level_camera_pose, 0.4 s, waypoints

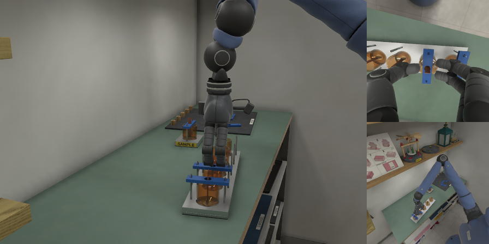R 87 324 848, 0 100 1, -22 1 -98, 32, tips 0 -28 159, 15 26 160, -15 26 160. Base. Camera 415, 0 25 97, 100 0 0
R522581462500600501478501402032t500500500i500500500m500500500 B500500500

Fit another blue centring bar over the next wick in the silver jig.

R525573478500600500481501402032
